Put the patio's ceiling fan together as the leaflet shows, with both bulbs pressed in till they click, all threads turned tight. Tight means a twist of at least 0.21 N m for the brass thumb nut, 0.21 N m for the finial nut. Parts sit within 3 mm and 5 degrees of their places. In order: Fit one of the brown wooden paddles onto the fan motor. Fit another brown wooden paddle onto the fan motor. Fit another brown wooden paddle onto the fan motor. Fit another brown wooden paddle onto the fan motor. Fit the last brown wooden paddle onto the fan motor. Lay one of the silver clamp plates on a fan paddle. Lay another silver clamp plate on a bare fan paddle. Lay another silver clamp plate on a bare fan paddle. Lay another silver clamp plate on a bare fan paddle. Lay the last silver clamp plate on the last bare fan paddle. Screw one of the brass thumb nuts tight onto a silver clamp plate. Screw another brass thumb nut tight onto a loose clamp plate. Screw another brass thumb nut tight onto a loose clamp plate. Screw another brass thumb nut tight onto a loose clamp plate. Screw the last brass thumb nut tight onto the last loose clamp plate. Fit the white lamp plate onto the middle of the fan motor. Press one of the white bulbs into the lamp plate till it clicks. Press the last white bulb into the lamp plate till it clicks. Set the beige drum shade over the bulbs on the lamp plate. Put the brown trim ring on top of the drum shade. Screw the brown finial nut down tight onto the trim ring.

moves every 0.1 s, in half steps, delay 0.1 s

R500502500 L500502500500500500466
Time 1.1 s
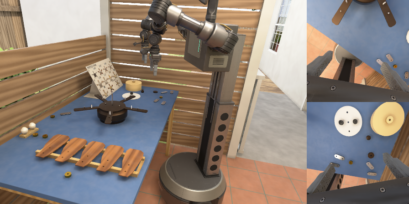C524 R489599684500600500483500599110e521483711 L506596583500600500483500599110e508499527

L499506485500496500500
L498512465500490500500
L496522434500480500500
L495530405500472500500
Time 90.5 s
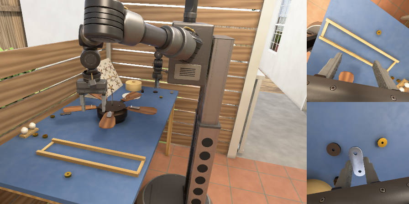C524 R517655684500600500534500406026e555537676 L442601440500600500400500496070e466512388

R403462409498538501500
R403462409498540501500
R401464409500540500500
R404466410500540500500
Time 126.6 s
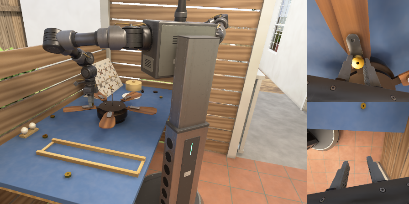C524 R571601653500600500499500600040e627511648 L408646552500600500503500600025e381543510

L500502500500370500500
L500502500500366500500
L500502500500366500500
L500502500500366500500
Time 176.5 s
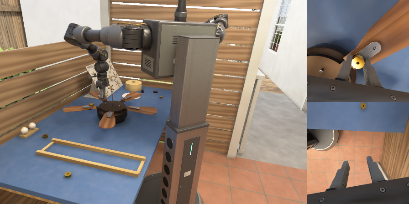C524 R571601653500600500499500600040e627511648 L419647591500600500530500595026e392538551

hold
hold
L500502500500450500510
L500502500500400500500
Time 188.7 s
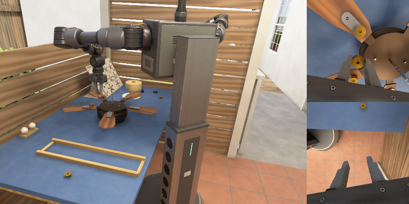C524 R571601653500600500499500600040e627511648 L418634578499600500595500468026e385541535

L621520556501452497500e562520614
L616522547501454497500e568516606
L609522541500458500500e571506601
L585516532500468500500e560506577
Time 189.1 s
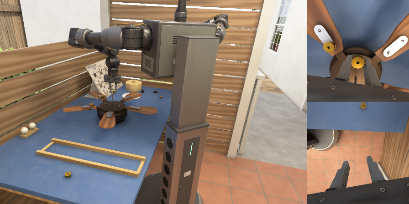C524 R571601653500600500499500600040e627511648 L443638591500600500600500502026e400544562

L561512523500478500500e542510549
L532508512502486499500e520506523
L510504503502494499500
hold
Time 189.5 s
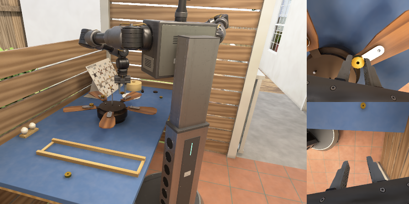C524 R571601653500600500499500600040e627511648 L454640595500600500599500516026e406545569

L497500499
hold
L509504497
L524506490
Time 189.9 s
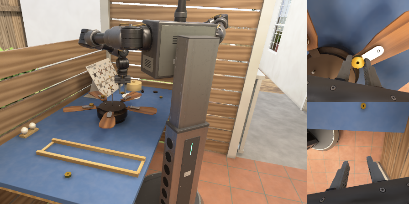C524 R571601653500600500499500600040e627511648 L454640595500600500599500516026e406545569

L529512486
L524518490
L513524494
L506522498
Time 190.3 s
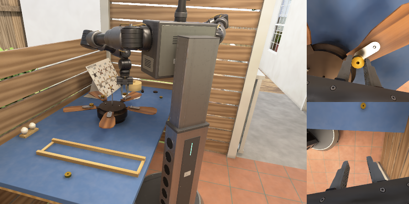C524 R571601653500600500499500600040e627511648 L458641593500600500599500516026e408547571

L502518499
L500514500
L499512498500526500500
L497508499500572500500
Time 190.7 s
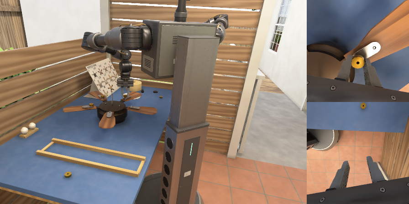C524 R571601653500600500499500600040e627511648 L459645593500600500599500516026e409550571

L497504499500612500500e502482506
L499502498500630500500
L501502497500632500500
L502502499500632500500e508480512
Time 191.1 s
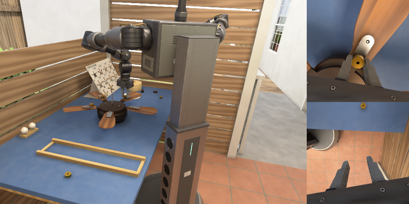C524 R571601653500600500499500600040e627511648 L459645592500600500590500457026e409548572

L503502501500634500500
L503502501500632500500
L501502502500632500500e508480510
L501502502500632500500
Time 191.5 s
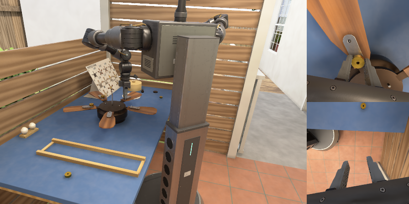C524 R571601653500600500499500600040e627511648 L458646592500600500525500403026e410545573

L499502503500632500500
L500502500500634500500e508478510
L499502498500632500500
L501502497500632500500
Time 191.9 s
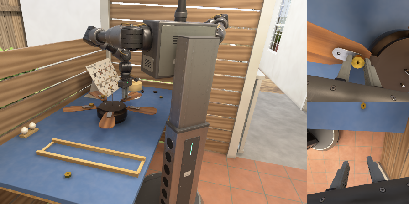C524 R571601653500600500499500600040e627511648 L458646593500600500442500418026e412541575

L501502497500632500500e503498501
L502502499500634500500
L502502499500634500500
L502502499500632500500e501496502
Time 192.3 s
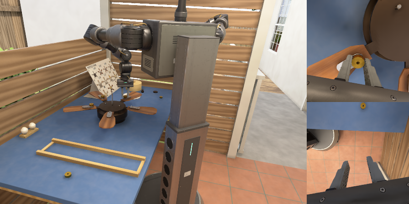C524 R571601653500600500499500600040e627511648 L459646593500600500400500492026e413540576

L500502500500632500500e497504497
L500502500500630500500
L500502500500632500500e497500499
L500502500500632500500e495500498
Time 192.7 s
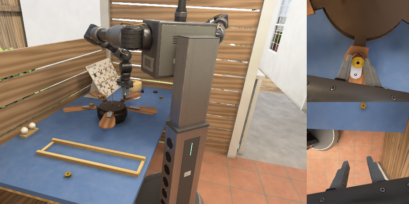C524 R571601653500600500499500600040e627511648 L459646593500600500429500571026e413539576

L500502500500632500500
L500502500500632500500
L500502500500632500500
L500502500500632500500
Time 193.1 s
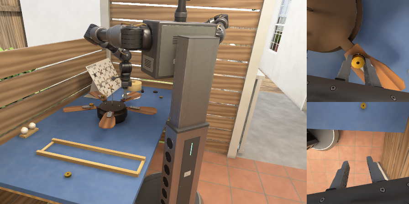C524 R571601653500600500499500600040e627511648 L459646593500600500508500600026e413539577

L500500500500608500500
L500500500500560500500
L500500500500520500500
hold
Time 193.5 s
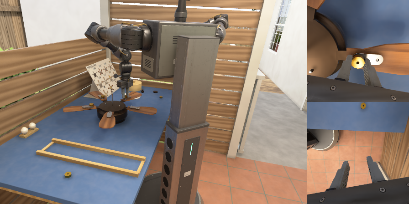C524 R571601653500600500499500600040e627511648 L459646592500600500570500572026e414537578

hold
L500502500500452500510e497500499
L500502500500404500500
L500502500500372500500
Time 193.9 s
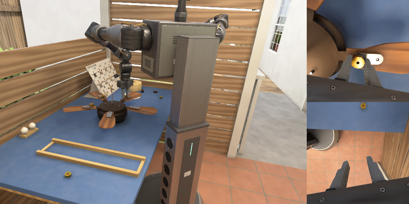C524 R571601653500600500499500600040e627511648 L459646592500600500565500576029e414537578

L500502500500368500500
L499502498500368500500
L499502498500368500500e490514491
L500502500500366500500
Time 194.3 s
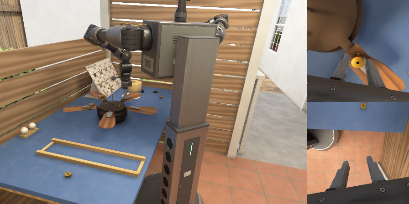C524 R571601653500600500499500600040e627511648 L459645593500600500475500597036e412541575

L500502500500368500500
L500502500500366500500
L500502500500368500500e492518490
L500502500500368500500
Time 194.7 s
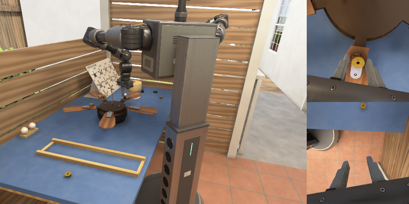C524 R571601653500600500499500600040e627511648 L459646592500600500415500553036e411544574

L500502500500368500500e496512493
L500504500500366500500
L500502500500366500500
L500502500500368500500
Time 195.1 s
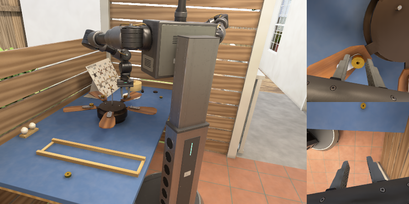C524 R571601653500600500499500600040e627511648 L459646593500600500405500469036e409547572

L499502498498370501500e499512496
L500502500498366501500
L502502499500368500500
L502502499501368502500e499506498
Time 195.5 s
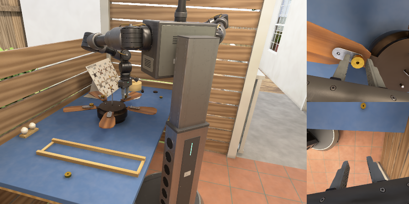C524 R571601653500600500499500600040e627511648 L459646593500600500462500407036e409550571

L500502500501368502500e501492504
L500502500500368500500
L500502500500368500500e497504497
L499502498500368500500e500500500
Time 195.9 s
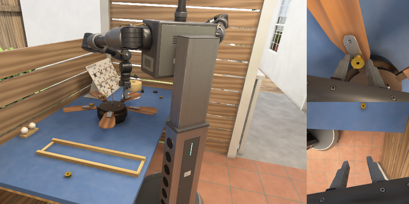C524 R571601653500600500499500600040e627511648 L459646593500600500557500418036e409552570

L500502500500368500500e502488506
L500502500500368500500
L500502500500384500479
L500502500500466500500e497498499
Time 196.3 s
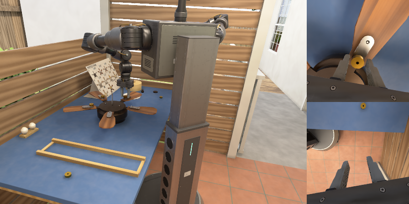C524 R571601653500600500499500600040e627511648 L459646593500600500598500479036e409551571

L500502500500558500500
L500502500500618500500
L500502500500632500500
L500502500500634500500e503480508
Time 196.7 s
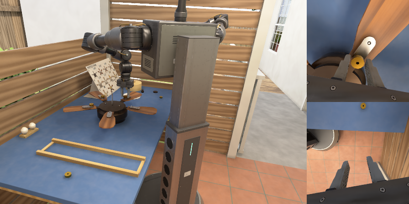C524 R571601653500600500499500600040e627511648 L459646593500600500594500466027e409550571

L502502499500636500500
L502502499500634500500
L502502499500636500500e505480509
L502502499500634500500
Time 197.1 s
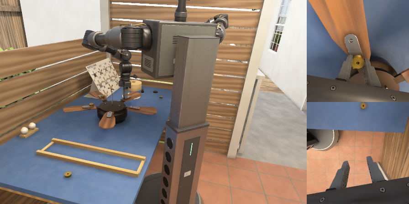C524 R571601653500600500499500600040e627511648 L459646593500600500533500405025e410547572

L502502499500634500500
L502502499500634500500e508480510
L502502499500634500500
L502502499500634500500e513474514
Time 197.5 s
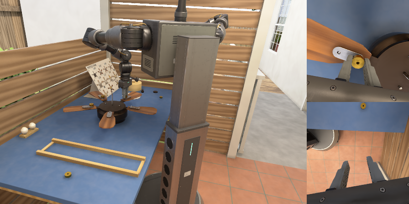C524 R571601653500600500499500600040e627511648 L459646593500600500447500415025e411544574

L502502499500636500500
L502502499500636500500
L502502499500636500500e500498500
L500502500500636500500
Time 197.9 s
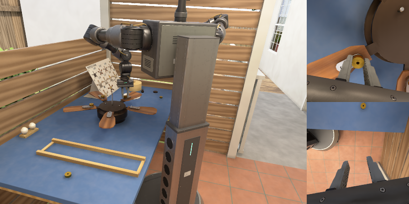C524 R571601653500600500499500600040e627511648 L459646593500600500401500487025e413540576

L500502500500636500500
L502502499500638500500e500500500
L500502500500636500500
L500502500500636500500
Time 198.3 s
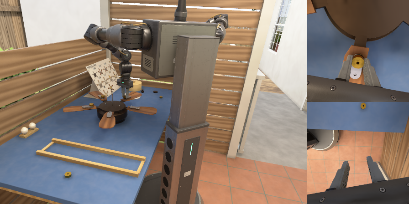C524 R571601653500600500499500600040e627511648 L459646593500600500436500576025e413540576

L500502500500636500500e500500500
L500502500500634500500e497504497
L500502500500632500500
L500502500500636500500
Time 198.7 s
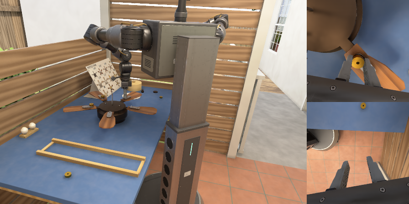C524 R571601653500600500499500600040e627511648 L459646593500600500518500598025e413539576

L500502500500628500500
L500502500500586500500
hold
L500502500500508500500
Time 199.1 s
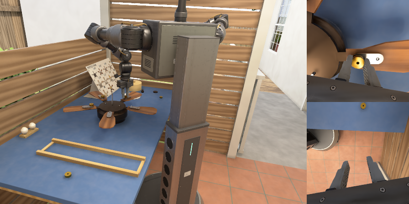C524 R571601653500600500499500600040e627511648 L459646593500600500576500565025e414537577

hold
hold
L500502500500450500512
L500502500500400500500
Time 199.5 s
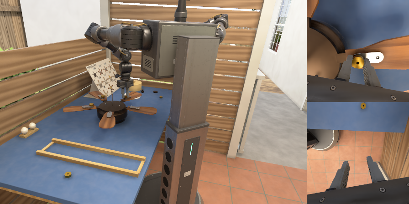C524 R571601653500600500499500600040e627511648 L459646593500600500574500568027e414538577

L500502500500368500500
L500502500500366500500e490516491
L500502500500366500500
L500502500500364500500
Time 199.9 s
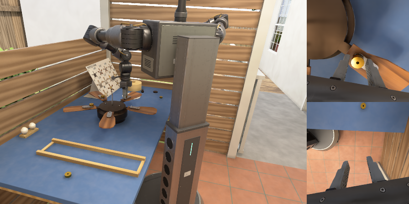C524 R571601653500600500499500600040e627511648 L459646593500600500506500600037e412541576

L500502500500364500500
L499504498500364500500e495518491
L499504498500364500500
L500502500500364500500
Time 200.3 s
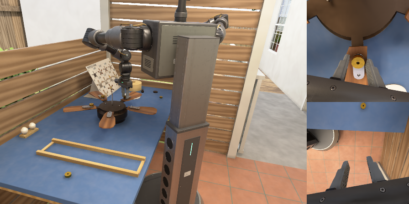C524 R571601653500600500499500600040e627511648 L459646593500600500426500567037e410545574

L500502500500366500500
L500500500500366500500e501514496
L500502500498364501500
L502502499498364501500
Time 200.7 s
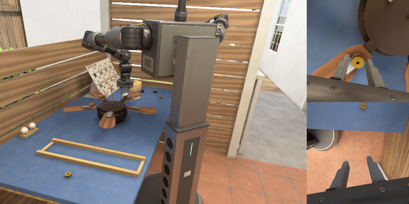C524 R571601653500600500499500600040e627511648 L459646593500600500401500485037e409548572

L500502500500364500500
L499502498501366502500
L499502498501364502500e499510496
L500502500500364500500e504492505
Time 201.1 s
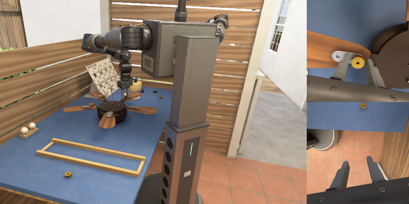C524 R571601653500600500499500600040e627511648 L459646593500600500449500414037e408552570

L500502500500364500500
L500502500500366500500e500500500
L502502499500364500500e500500500
L500502500500366500500e501490504
